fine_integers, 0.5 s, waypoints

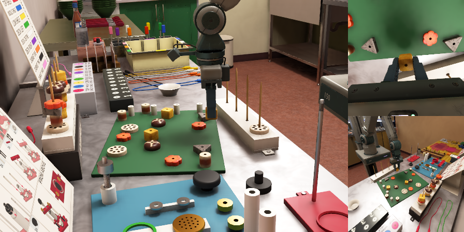R 524 45 81, 0 0 -100, -14 -99 0, 28. Base. Camera 690 975 422, -7 -93 -35, -99 10 -5
52413,4541,8116,-31310,2148,45,2842,0,0,0

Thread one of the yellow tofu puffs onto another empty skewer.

50325,3739,13116,-31211,-3309,2,2801,-30,0,5
